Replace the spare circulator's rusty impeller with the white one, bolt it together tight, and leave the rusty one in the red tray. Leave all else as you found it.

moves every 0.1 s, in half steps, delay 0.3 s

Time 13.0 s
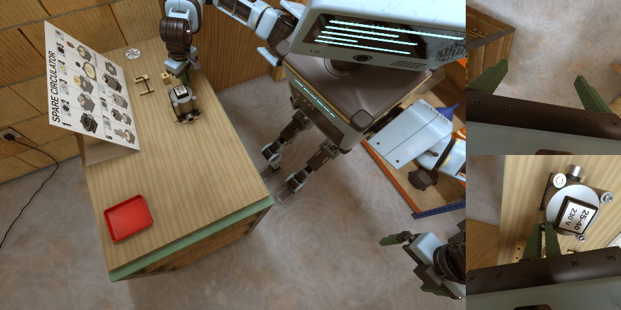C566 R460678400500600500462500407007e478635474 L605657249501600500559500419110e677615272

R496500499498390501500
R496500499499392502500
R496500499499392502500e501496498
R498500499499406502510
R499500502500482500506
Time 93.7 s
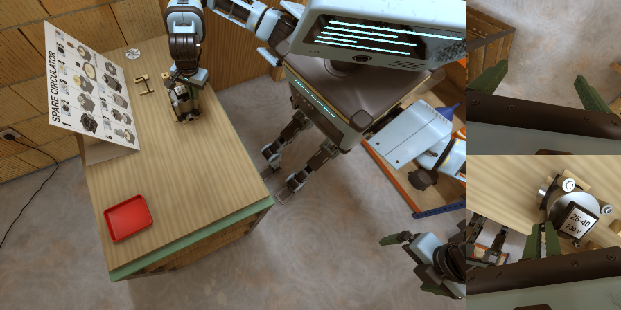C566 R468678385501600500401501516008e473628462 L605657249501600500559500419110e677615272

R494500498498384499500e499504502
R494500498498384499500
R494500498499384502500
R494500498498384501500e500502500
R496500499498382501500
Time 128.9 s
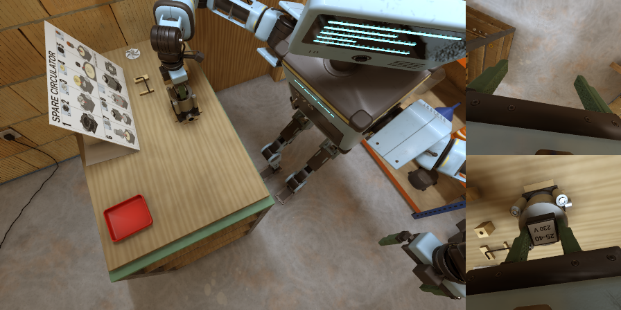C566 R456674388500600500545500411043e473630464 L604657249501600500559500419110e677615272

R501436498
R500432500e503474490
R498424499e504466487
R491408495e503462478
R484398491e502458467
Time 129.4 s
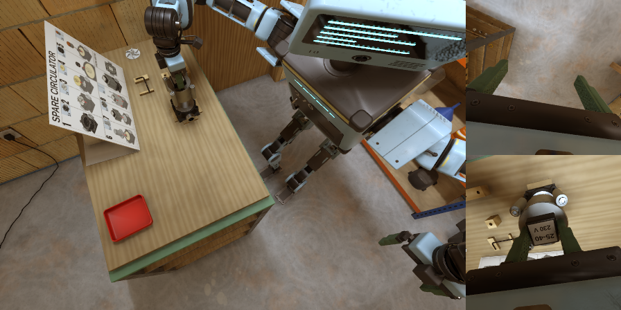C566 R456658388501600500545500411043e473624461 L604657249501600500559500419110e677615272

R472404483e501456456
R456424478e499462449
R442466472e494478450
R435508468499502502500e491496455
R436550470e485516466
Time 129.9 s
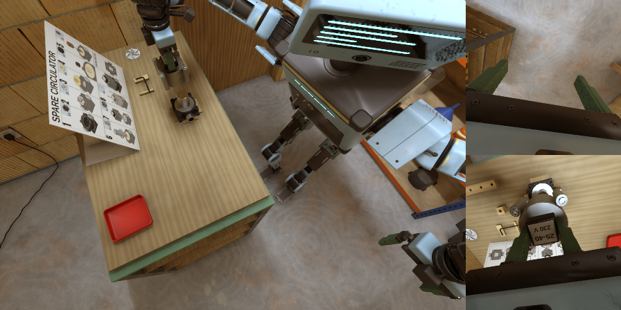C566 R450635385501600500545500411043e473614451 L604657249501600500559500419110e677615272

R443576474500502500500e484526476
R453590477e484534485
R463596483e484542491
R473598486e487540496
R478600489e488542498
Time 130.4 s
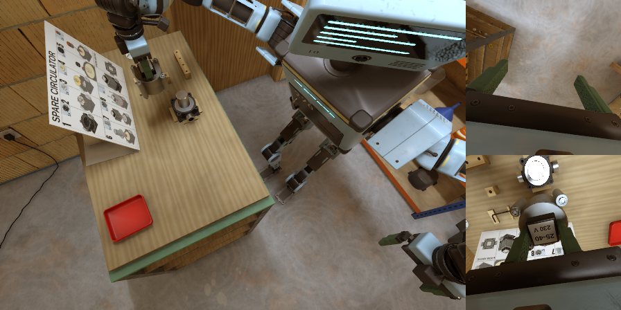C566 R435647378500600500543500410043e470618443 L604657248501600500559500419110e677615272

R485598493e489540501
R490596497500502500500e493536504
R496580499e494530505
R500562500e495526503
R501538498e498514499
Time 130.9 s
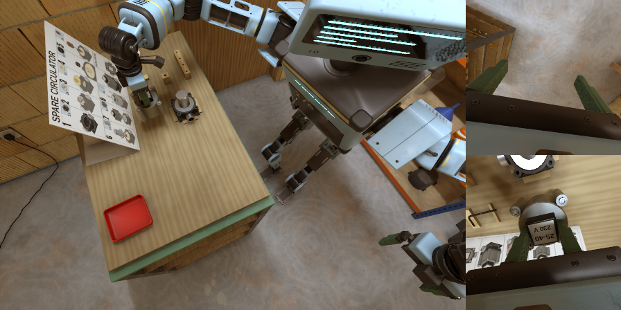C566 R428675375500600500543500410043e466629443 L604657248501600500559500419110e677615272

R502526501e498508499
R502512499e499504498
R502506501e499502502
hold
hold
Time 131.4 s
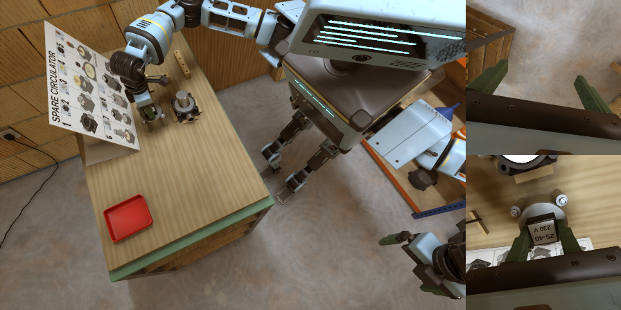C566 R428689375500600500543500410043e466634443 L604657248501600500559500419110e677615272

hold
hold
R500494500500500500500
hold
hold
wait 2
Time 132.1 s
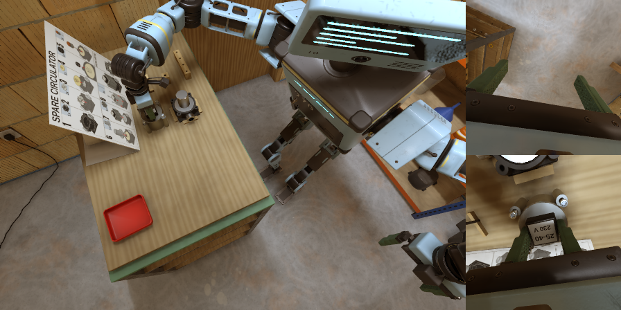C566 R428690375500600500543500410043e466634443 L604657249501600500559500419110e677616272

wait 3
R502494501500500500516
R502500501
hold
hold
R500502500
hold
R500500500
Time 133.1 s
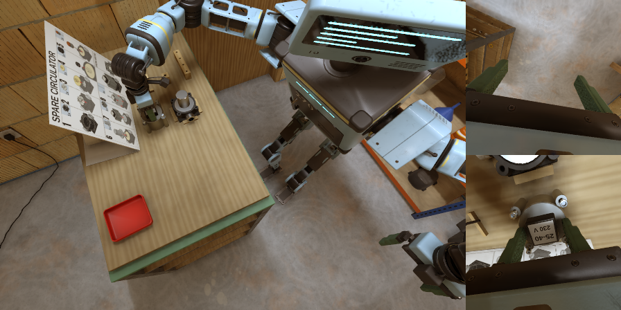C566 R428689375500600500543500410059e466634443 L605657249501600500559500419110e677616272

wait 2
R500496500
R500490500
R500480500
R504470501
R519462508
R537460517500500500497
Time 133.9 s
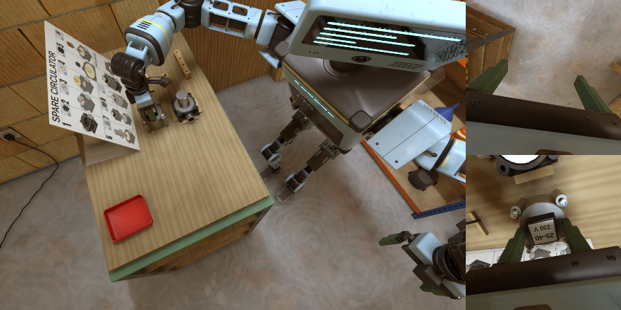C566 R428688375500600500543500410059e466633443 L604657249501600500559500419110e677616272

R562466531500500500497
R584474540
R591484544e523500570
R586492541e522502559
R568506531e518506545
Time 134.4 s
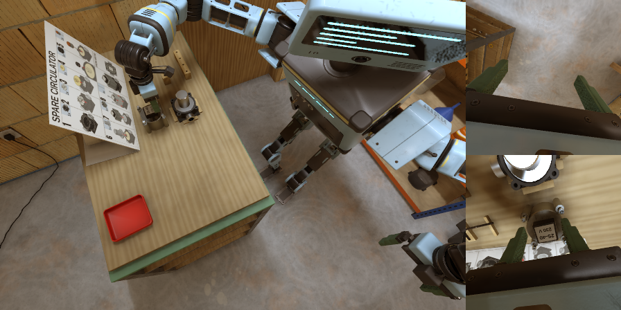C566 R438679379499600500543500410056e469631453 L604657248501600500559500419110e677616272

R549520523e513510533
R526534512
R510544503
R500542500
R500528500
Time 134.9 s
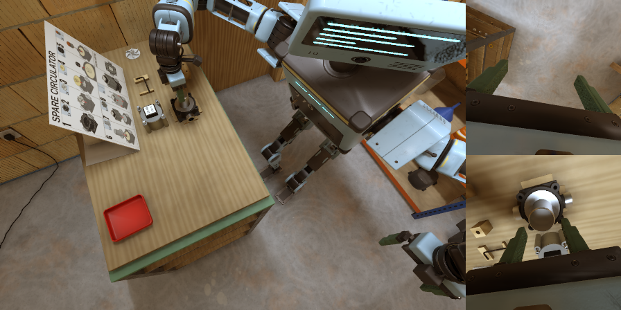C566 R456681388499600500543500410056e473632464 L605657249501600500559500419110e677616272

R500514500
hold
hold
hold
R500498500
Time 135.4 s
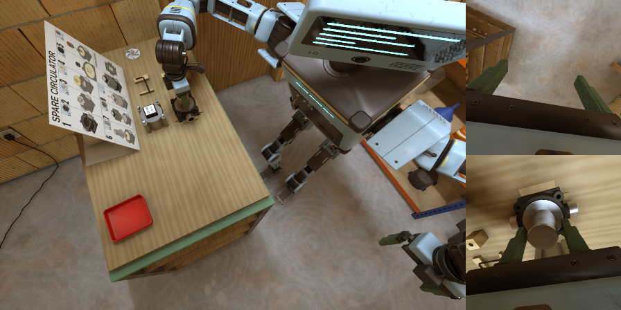C566 R456687388500600500543500410056e472635464 L604657249501600500559500419110e677616272

R500496500498498499481
hold
hold
hold
R500500500
R500500500500500500494
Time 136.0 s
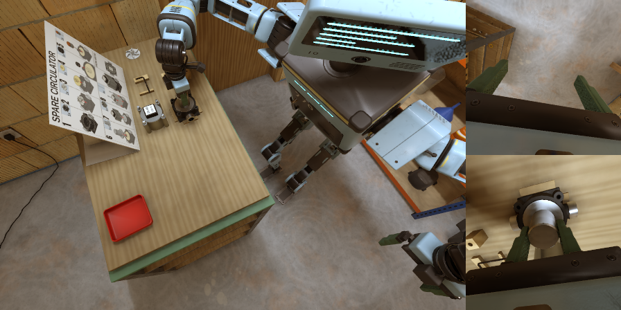C566 R456687388500600499544499410043e473635465 L604657249501600500559500419110e677616272

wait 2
R500490500
R500478500
R500462500
R502452501
R502446501
R501448498e501474490
R508458481
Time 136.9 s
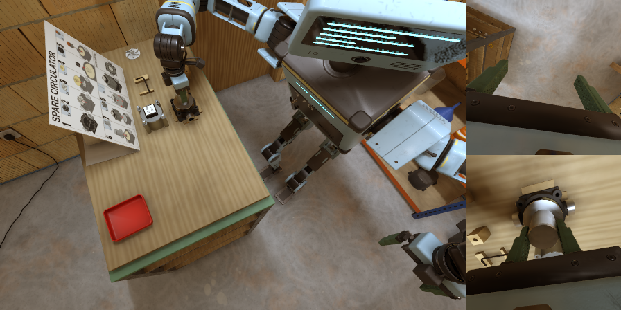C566 R457680388500600499544499410043e473633464 L604657249501600500559500419110e677616272

R517472463
R529494438
R539514420
R542536417501498498500
R538552424500498500500e482498434
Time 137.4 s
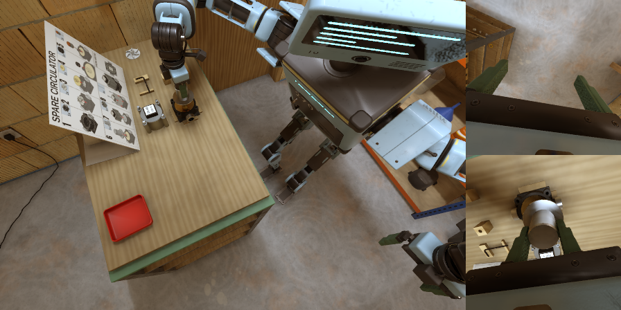C566 R460671381500600499544499410043e471627457 L604657249501600500559500419110e677616272

R529566438
R523574453
R513572472
R506562487500498500500
R503544497
